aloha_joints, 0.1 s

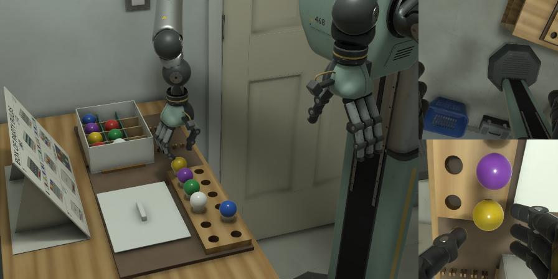R joints 85 55 -114 115 -65 -14 150, 415 -277 123, 0 1 -100, 100 -5 0, 46, tips 0 -32 145, 23 31 147, 0 31 146, -23 31 147. L joints 151 55 -130 130 -81 32 -115, 396 296 447, 0 0 -100, 0 -100 0, 126, tips 0 76 145, 23 -74 147, 0 -74 147, -23 -74 147. Torso joints 872. Base. Camera 1145 987 1014, -47 -72 -51, -84 55 0
[2.630, 0.968, -2.261, 2.266, -1.419, 0.563, -2.002, 1.00, 0.000, 0.076, 0.145, 0.023, -0.074, 0.147, 0.000, -0.074, 0.147, -0.023, -0.074, 0.147, 1.478, 0.962, -1.987, 2.009, -1.131, -0.249, 2.623, 0.36, 0.000, -0.032, 0.145, 0.023, 0.031, 0.147, 0.000, 0.031, 0.146, -0.023, 0.031, 0.147, 0.872, 0.000, 0.000, 0.000]

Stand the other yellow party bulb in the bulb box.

[2.630, 0.967, -2.261, 2.265, -1.419, 0.563, -2.002, 1.00, 0.000, 0.076, 0.145, 0.023, -0.074, 0.147, 0.000, -0.074, 0.147, -0.023, -0.074, 0.147, 1.446, 0.954, -1.994, 1.983, -1.101, -0.267, 2.601, 0.37, 0.000, -0.033, 0.145, 0.023, 0.030, 0.147, 0.000, 0.032, 0.146, -0.023, 0.030, 0.147, 0.872, 0.000, 0.000, 0.000]
